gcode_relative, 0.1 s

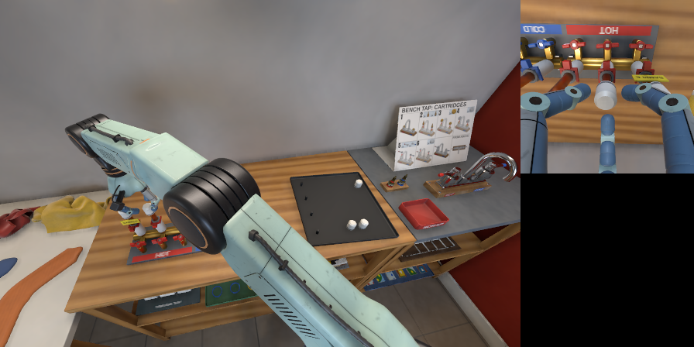R 472 471 1060, 0 -1 -100, 48 88 -1, 40, tips 0 -30 146, 23 14 146, -23 14 146. Base. Head -11 45. Camera 50 195 1561, 69 -13 -71, -18 -98 0

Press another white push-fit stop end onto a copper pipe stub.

G91 G1 X-0.9 Y-6.1 Z10.1 A0.1 B-0.1 C-0.5 S56.9
M100 (thumb) 0.0 1.3 0.3
